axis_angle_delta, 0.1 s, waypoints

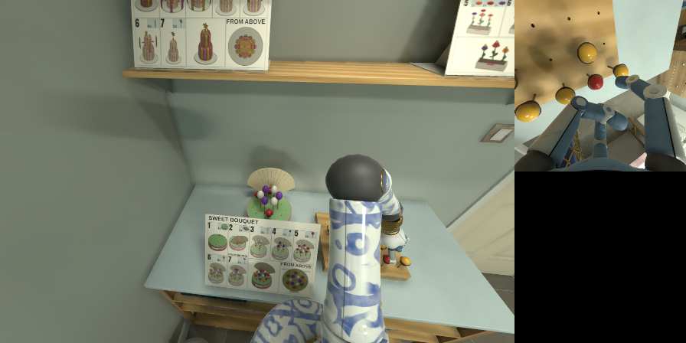R 428 -290 957, 0 -42 -91, -66 -68 32, 48, tips 0 28 103, 29 17 147, -29 17 147. Base. Camera 25 162 1627, 76 10 -64, 12 -99 0

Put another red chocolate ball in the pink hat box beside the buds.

position: 0.1 -0.1 -0.1; rotation: 0.63 -0.66 0.42 0.4; gripper: 4.8; thumb: 0.0 0.0 0.0; index: 0.0 0.0 0.0; middle: -0.1 0.1 0.0
base: 0.0 0.0 0.0
